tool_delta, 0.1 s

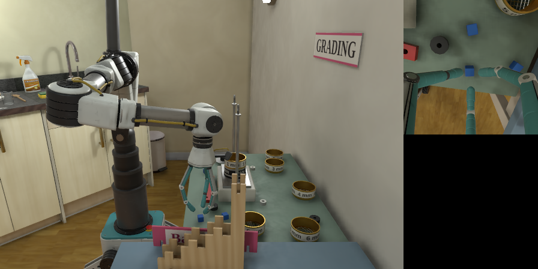R -14 523 809, -5 100 -8, -34 -10 -94, 31, tips 0 -22 199, 19 11 199, -19 11 199. Base. Camera 569, -1 33 95, 100 2 0

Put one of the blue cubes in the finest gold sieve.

R500499502500500500501t500500500i500500500m500500500 B500500500
